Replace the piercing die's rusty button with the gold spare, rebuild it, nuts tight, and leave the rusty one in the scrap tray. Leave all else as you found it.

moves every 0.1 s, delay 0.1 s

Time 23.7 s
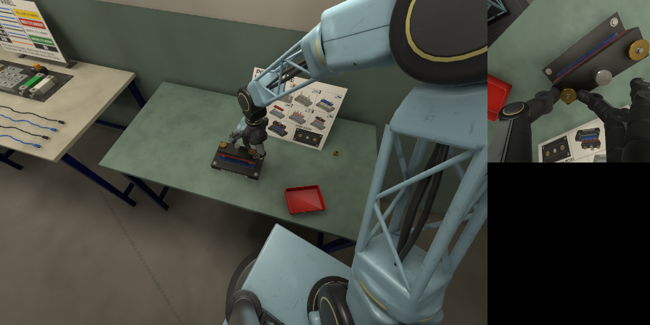C559 R511668366500600500439500579027t500473676i530608670m500524678r470609670e554516298

R500500499500547500500m500501500
R500500500500549500500t500497500m500503500
R501500500500549500500t500498500
R500500500500549500500i500505496m500503500r500505496
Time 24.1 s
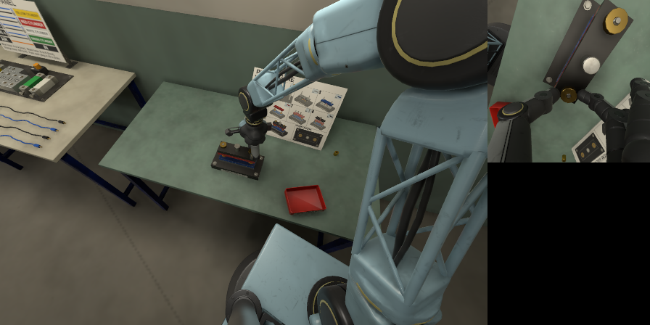C559 R511668367500600500501500600031t500471676i530608670m500526678r470609669e547515295

R500500499500548499500t500499500i500511492r500510493
R500500500500548499500t500499500i500513490r500512491
R500500500500548500500t500501500i500512490m500498500r500511491
R500500500500548500500t500505500i500507494m500495500r500507494
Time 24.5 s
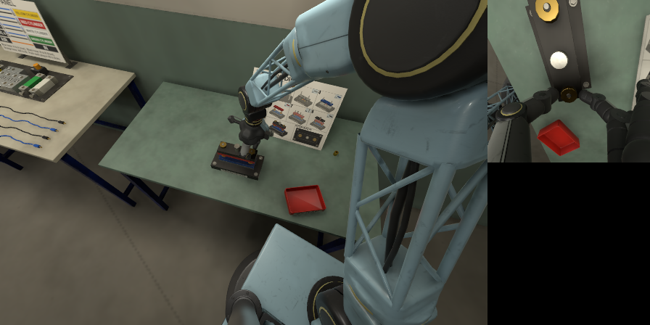C559 R511668366500600500568500574034t500470676i530619662m500528678r470619662e540515292

R501499500500548500500m500495500
R500499500500536500500t500505500m500495500
R500500500500516500500t500501500m500498499
R501500500500491500500t500504499i500498502m500491497r500497503
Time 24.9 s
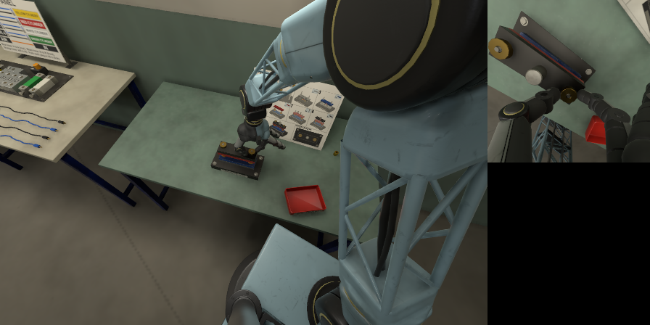C559 R511668366500600500597500526027t500474676i530625657m500525679r470625657e535515291

R500500500500467500500t500508497i500494505m500484494r500493506
R500500499500454500500t500511496i500492507m500482493r500493506
R500499499500451500500i500492506m500484494r500492506
R500499500500451500500t500511496i500492506m500483494r500492506
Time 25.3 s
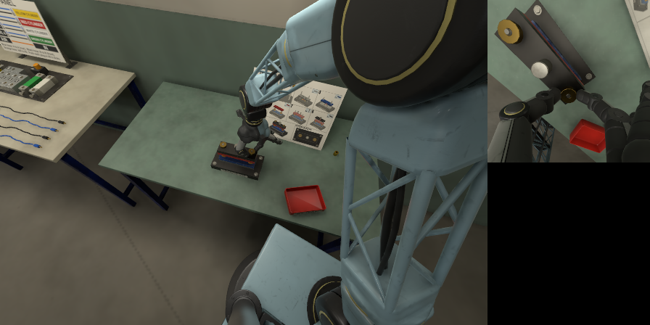C559 R511668366500600500581500559024t500475675i530620661m500522677r470619662e539515292

R500499500500452500500i500492506r500492506
R500499500500452501500i500492505r500492505
R500499500500452501500i500492505r500492505
R500499500500451500500i500493504r500492505
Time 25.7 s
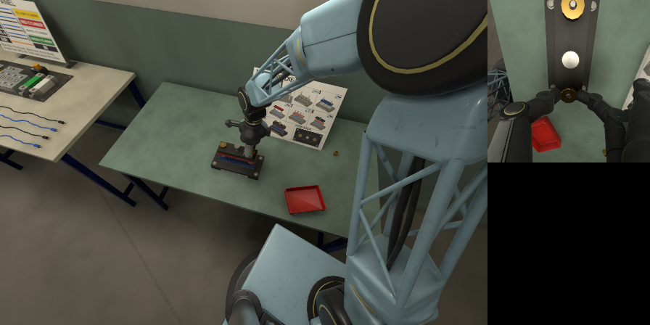C559 R511668366500600500521500598023t500475675i530610668m500522677r470610668e546515295

R500499500500451500500t500506498i500499501m500491497r500498501
R500499500500452501500t500501500i500504498m500499500r500504498
R500499500500457501500t500499500m500501500
R500499500500474500500
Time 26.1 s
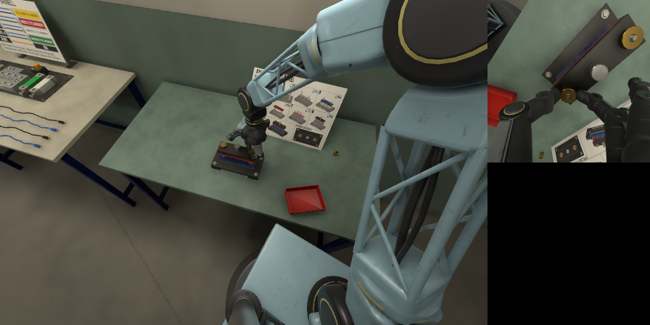C559 R511668366500600500443500582025t500474676i530608670m500523678r470607670e554516298

R500500500500491500500t500499500m500501500r500501499
Rm500501500
Rt500497500m500503500
hold
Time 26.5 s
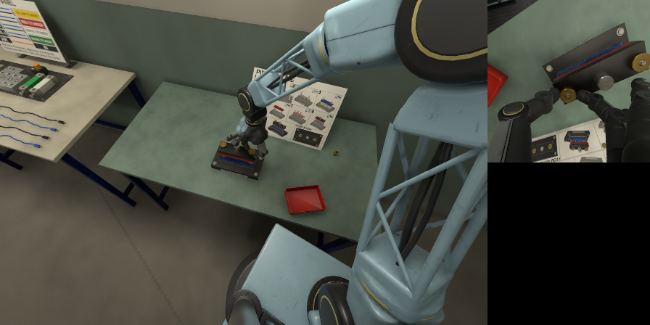C559 R511668366500600500431500573028t500473676i530610669m500524678r470609669e555516299

hold
R501500500500520500500i500507495m500502500r500507495
R501500500500541500500i500509493m500502500r500511492
R500499499500549500500i500511491r500512491
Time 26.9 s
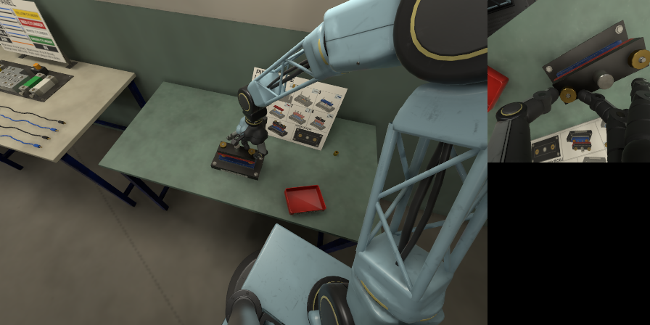C559 R511668366500600500440500580033t500470676i530611668m500526678r470611668e554516298

R500499499500548500500t500499500i500508493r500508493
R500500500500548500500i500509492m500501500r500505496
R500500500500548500500i500508493r500503497
R500500500500548499500i500505496r500505496
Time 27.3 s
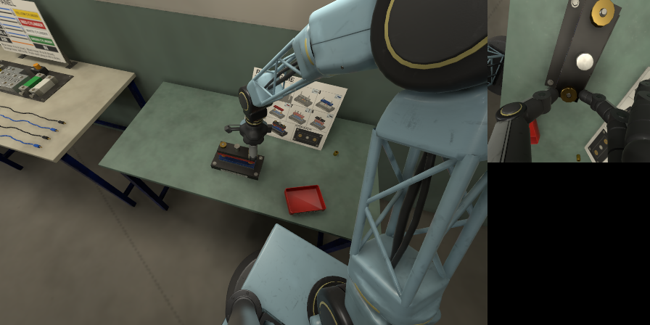C559 R511668366500600500518500598035t500469676i530620661m500528678r470621660e545515294

R500500500500548499500i500505496
R500500500500548500500t500501500i500502498m500499500r500503498
R500500500500549500500t500505500m500496500
R500500500500549500500
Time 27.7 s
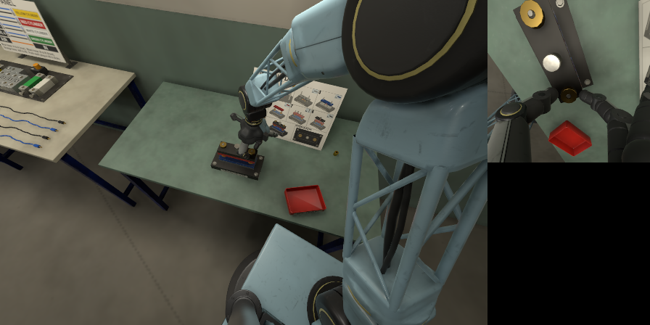C559 R511668366500600500573500569036t500469676i530624658m500528678r470625657e540515292

R500500500500537500500t500505500m500496500
R501499500500517500500t500505500m500496500
R501499500500493500500t500501500m500499500
R500499500500470500500t500504498i500501499m500494498r500499500
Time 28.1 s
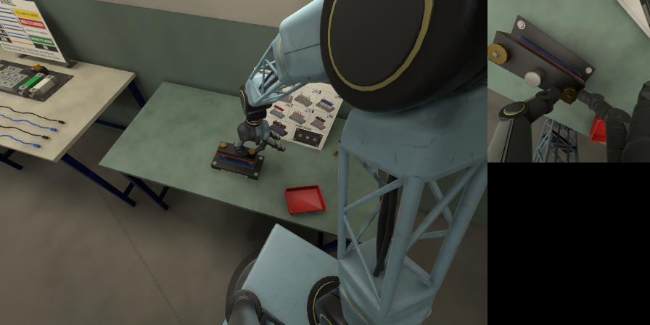C559 R511667366499600500597501524027t500474676i530622659m500524678r470624658e535515291

R500500500500456500500t500509497i500497502m500487496r500496503
R501500500500451500500t500511496i500493505m500483494r500492506
R500499499501451500500i500492506r500493505
R500499499500451500500t500512496i500495504m500484494r500495503
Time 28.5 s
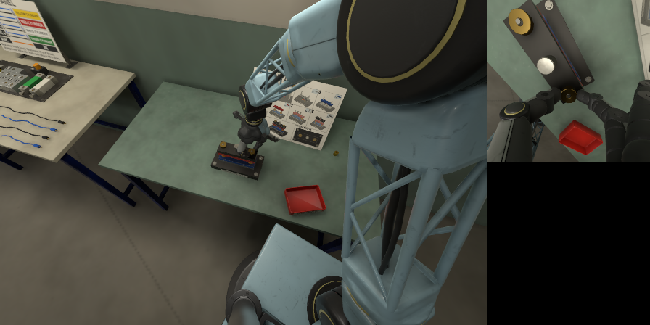C559 R511668366500600500563500577023t500475676i530613666m500522677r470613667e542515293

R500499500500451500500i500498501r500498501
R500500500500452500500r500501499
R501499500500452501500i500499500r500503498
R501499500500452501500t500507498m500490497r500503498
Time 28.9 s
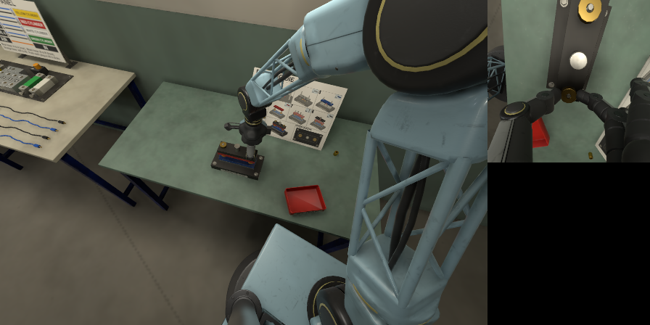C559 R511668366500600500505500600023t500476675i530608670m500522677r470604673e547515295

R500499500500452500500t500501500m500498500r500502499
R500499500500458500500t500499500m500501500
R500500501500491500500i500500501
R501500500500528500500t500499499m500501499
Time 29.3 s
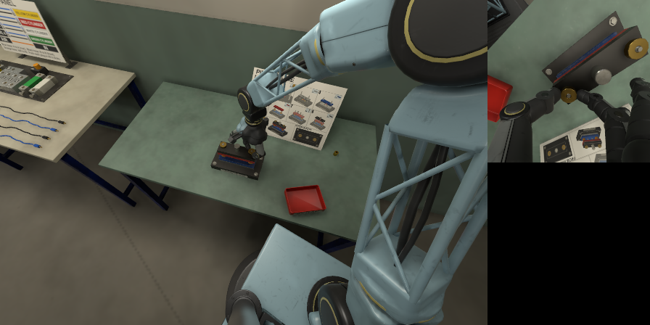C559 R511667366500600500440500580025t500474676i530608670m500523678r470604673e554516298

R499500499500546500500i500501500
R500500500500550500500t500496500i500502499m500504500r500502498
R501500500500549500500t500496500m500504500
R500500500500549500500t500497500i500502498m500503500r500503498
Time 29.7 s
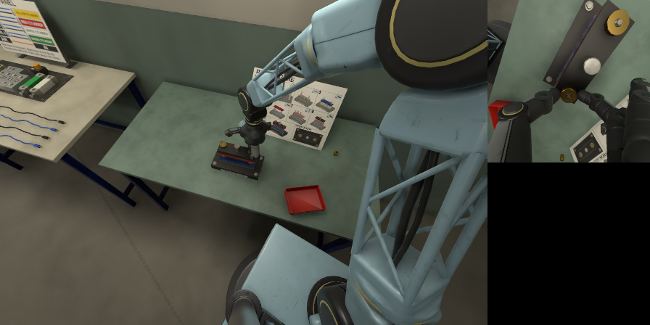C559 R511668367500600500500500600031t500472675i530610669m500526677r470604673e547515295

R500500500500549500500i500507494r500512492
R500500500500548500500i500509493r500518487
R500499500500548500500i500513489m500500501r500519485
R500499499500548500500t500504501m500497501
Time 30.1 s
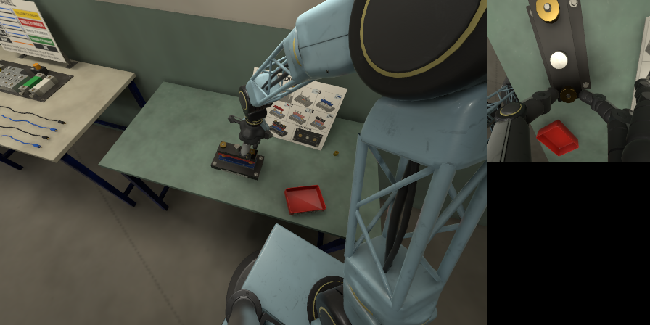C559 R511668366500600500559500580035t500470675i530615665m500528677r470612667e541515293

R500500500500548500500t500504500i500506495m500496500
R500500500500537500500t500504500m500495500
R500500500500518499500t500505500m500495500
R501499500500493499500t500502499i500499501m500497499r500503497
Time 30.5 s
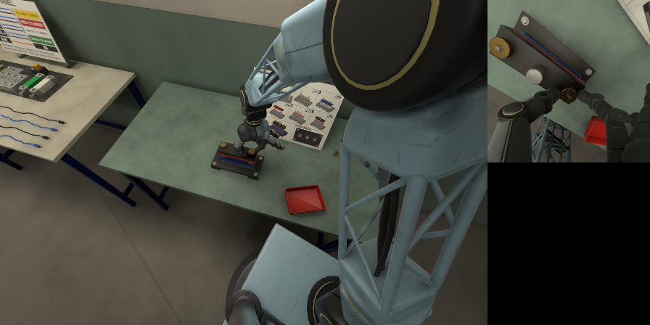C559 R511667366499600500597500524028t500473676i530625657m500525678r470622660e535515290

R500500500500470500500t500505498i500495504m500492497r500500499
R500500500500456500500t500509497i500493506m500485494r500496503
R501499500500451500500t500510497i500493506m500483494r500493505
R500499500500451500500t500511497i500492506r500494504
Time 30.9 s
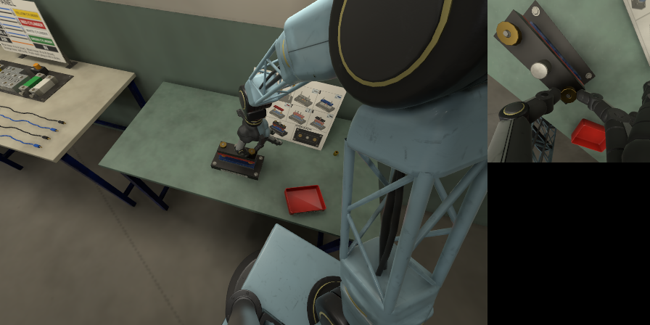C559 R511668366500600500576500564024t500475675i530620661m500522677r470616665e540515292

R500499500500451501500i500492506r500496503
R500499499500451501500i500492506
R500499500500452500500i500492505r500501499
R500499500500452500500i500492505
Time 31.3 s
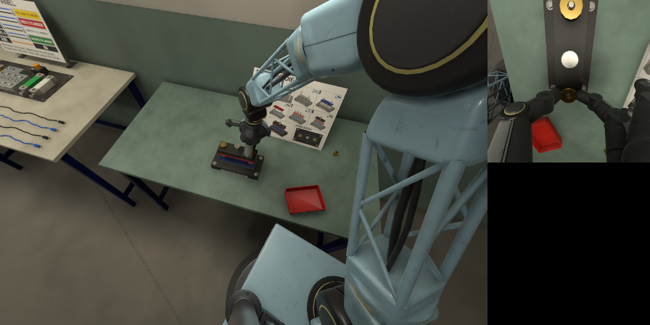C559 R511667366500600500513500599023t500476675i530611668m500522677r470608670e547515295

R500499500500452500500t500506498i500497502m500490497
R501499500500451501500t500501500i500504498m500498500r500502498
R500500500500458500500t500499500i500506496m500501500
R500500500500492500500
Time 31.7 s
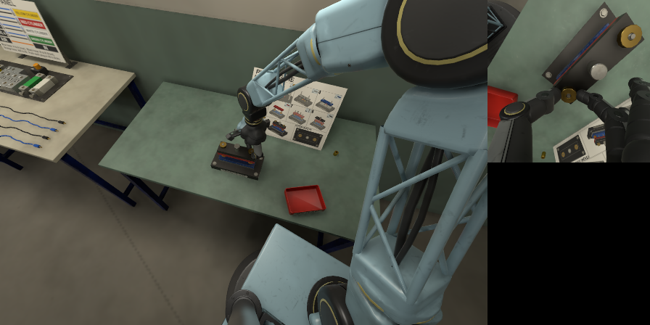C559 R511667366500600500452500588024t500475676i530607670m500523678r470603673e552516297

R500500500500529500500i500502499m500501499
R500500500500546500500t500499500
R500500500500549500500t500497500m500504500
R500500500500549500500t500497499
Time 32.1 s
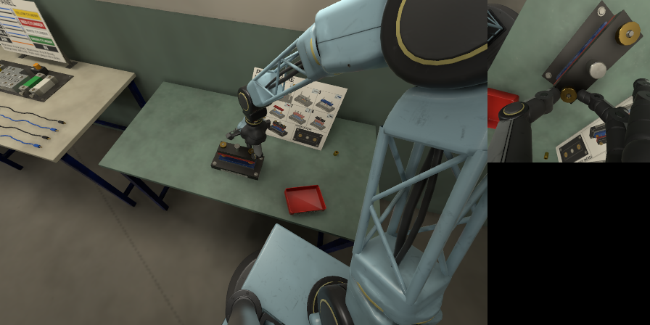C559 R511667366500600500481500598028t500473676i530612667m500525677r470602674e548515296

R500500500500549500500t500497499i500501499r500507495
R500500500500549500500t500498500i500505496r500510494
R500500500500548500500i500510492r500517488e488499495
R501499500500548500500i500513489r500522483
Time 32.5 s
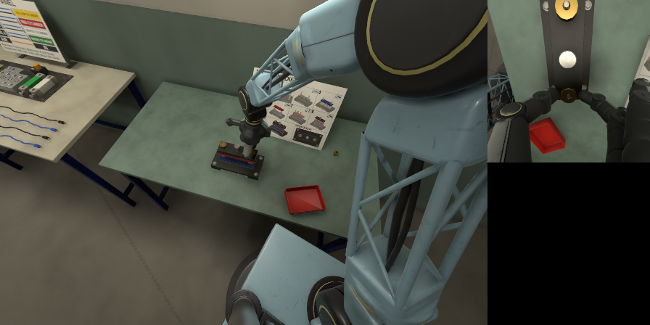C559 R511667366500600500552500585034t500470675i530612668m500528678r470605672e542515293

R501499500500548500500t500504500m500497500
R500500499500548500500i500507494m500496500
R499500499500537500500t500504500
R500500500500518500500t500504500m500496500
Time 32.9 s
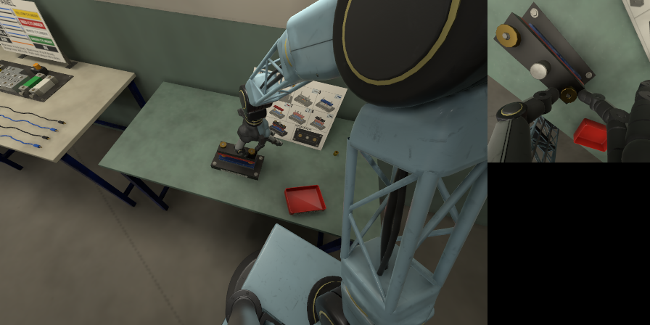C559 R511667366499600500595500531029t500473675i530621660m500525678r470621661e536515291

Rt500504500m500501500r500504496
Rt500502500m500496499r500503497
Rt500505498i500497503m500490497r500500499
R501500500500489500500t500509496i500492506m500483494r500496503
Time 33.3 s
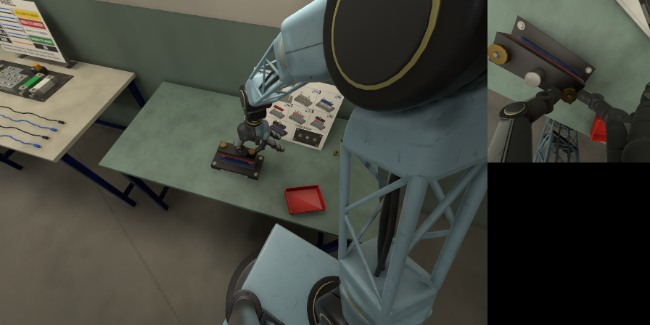C559 R511667366500600500597500523026t500475676i530624657m500524678r470620661e536515291

R500500500500470500500i500491508r500494505
R500499500500456500500t500510497i500492506m500483495r500495504
R500499500500452500500i500492506m500484495r500496503
R500499500500451500500i500492505
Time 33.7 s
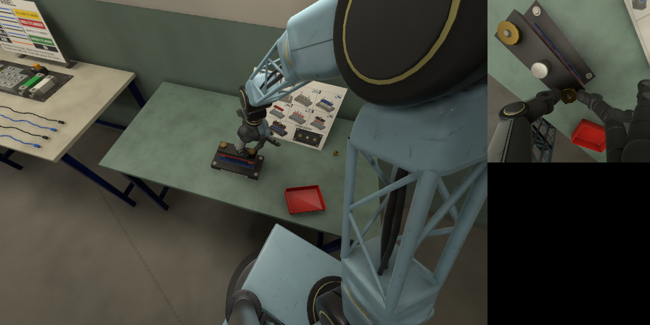C559 R511667366500600500582500558023t500476675i530616664m500522677r470612667e539515292

R500500499500451500500t500511497i500492505r500497502
R500500499500452500500i500492505
R500499500500465501500i500492505
R500497500500484501500i500493504r500499501
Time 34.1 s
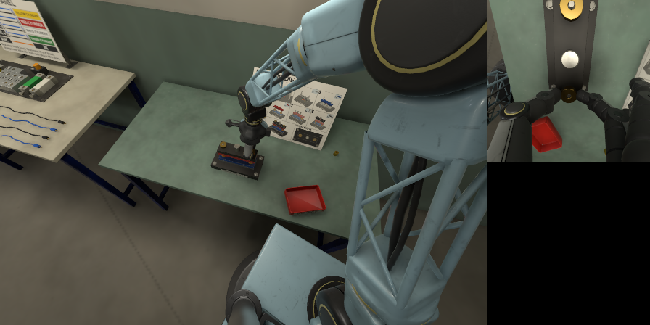C559 R511667366500600500516500599023t500476675i530605672m500522678r470609670e547515295

hold
R500498500500500500500
Ri500498501
hold
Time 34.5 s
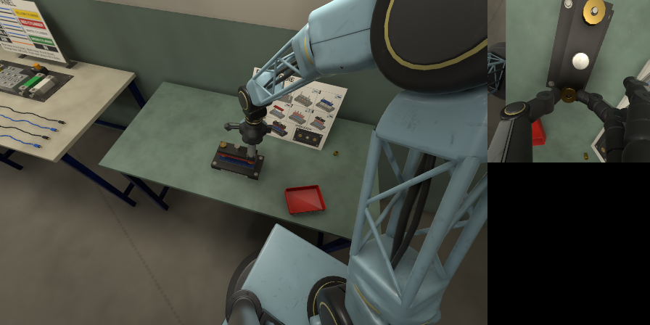C559 R511667366500600500508500600023t500476675i530600675m500522678r470606671e548515295

hold
R501494500
R501484500
R503478499
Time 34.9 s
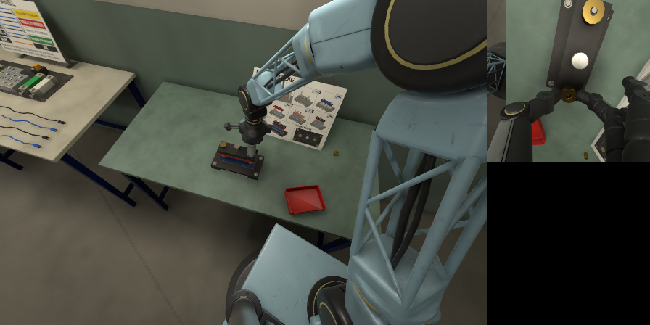C559 R511665366500600500508500600023t500476675i530598675m500522678r470606672e548514293

R506478499
R514489498500502500500
R524502496500503500500
R535514495499504500500
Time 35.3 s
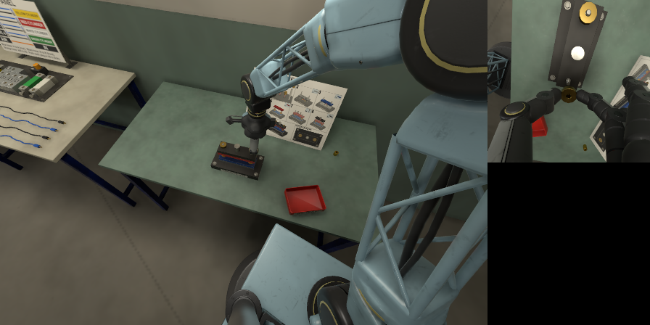C559 R515658366500600501510499599023t500476675i530598675m500522678r470606672e551511289

R543521495499504500500
R547525494500504500500
R547526493500504500500
R546525493500505500500
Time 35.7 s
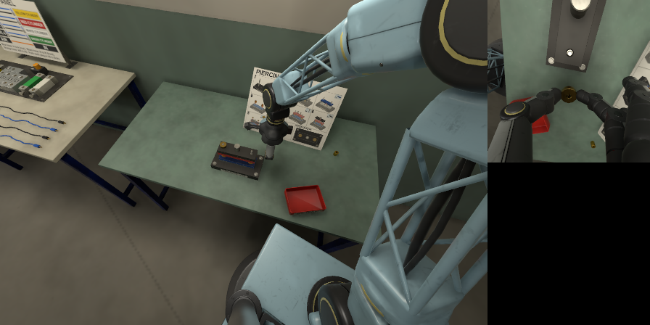C559 R531666364500600500515500599023t500476675i530598675m500522678r470606672e556512290

R547525494500505499500
R547525494500505499500
R546526494500505500500
R546526494501504500500
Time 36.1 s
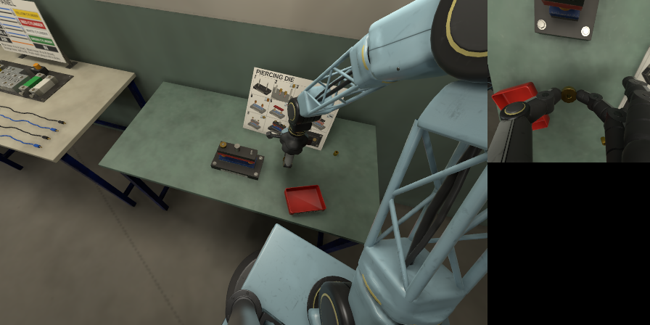C559 R553679361500600499523501597023t500476675i530598675m500522678r470606672e565516297

R545525494501504499500
R536526494500504499500
R524529496
R512526499
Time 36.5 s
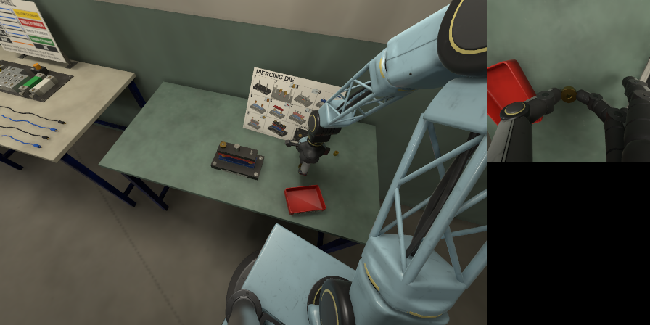C559 R570691359500600500528501596023t500476675i530598675m500522678r470606672e572521305

R504518499t500510497i500499500
R501510499t500505499m500492498
R500505500501501500500t500499500i500501500m500500501r500501500
R500503500i500501500m500501500
